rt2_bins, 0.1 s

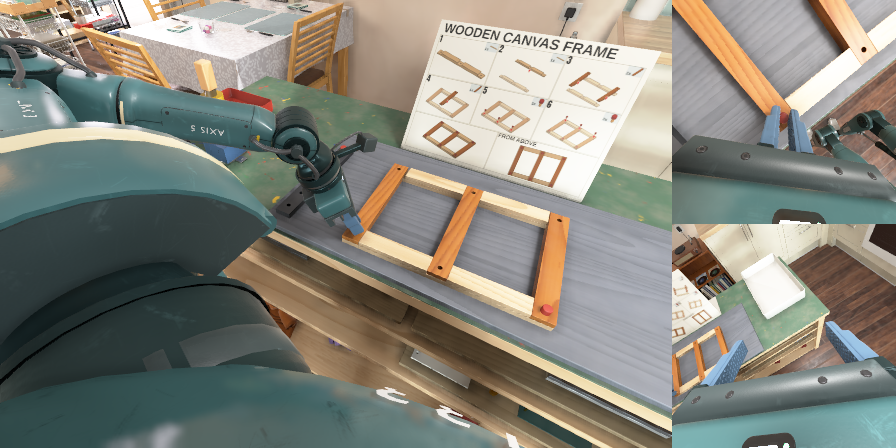R 375 -346 1287, 76 3 -65, -1 -100 -6, 110. L 369 359 914, 38 -22 -90, -50 -87 0, 13. Base. Head 51 46. Camera 80 62 1336, 44 54 -72, 77 -64 0

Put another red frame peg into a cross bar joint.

0 128 128 128 128 128 128 0 128 128 128 128 128 128 255 128 128 128 128 128
